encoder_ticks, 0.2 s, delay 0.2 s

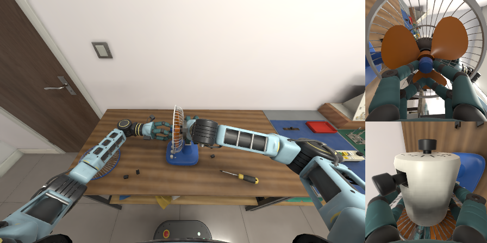R joints 61 33 -76 121 -151 85 79, 499 -34 234, 65 13 -75, -76 2 -65, 81, tips 19 -47 131, 19 50 131, -19 50 132, -19 -48 132. L joints 31 29 -35 73 130 -76 79, 486 53 227, -11 -99 -1, -14 0 99, 19, tips 19 17 131, 19 -18 131, -19 -5 127, -19 5 127. Torso joints 781. Base. Head 0 47. Camera 135 2 681, 68 0 -73, 0 -100 0
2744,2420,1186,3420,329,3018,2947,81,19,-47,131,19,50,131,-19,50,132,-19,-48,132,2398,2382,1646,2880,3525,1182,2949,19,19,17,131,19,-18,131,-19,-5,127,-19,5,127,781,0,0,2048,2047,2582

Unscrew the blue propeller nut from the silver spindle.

2744,2422,1183,3423,326,3019,2945,66,18,-4,122,18,-17,107,-20,-15,111,-20,16,107,2430,2423,1564,2886,3659,1236,3608,4,19,-10,117,19,22,106,-19,21,108,-19,-21,108,781,0,0,2048,2047,2582
